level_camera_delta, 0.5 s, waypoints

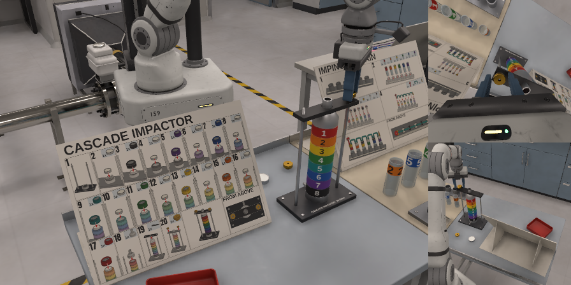R 300 400 896, 1 100 0, -50 0 -87, 37. Base. Camera 683, -2 51 86, 100 3 0

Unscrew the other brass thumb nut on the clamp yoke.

R499500501501640499500 B500500500
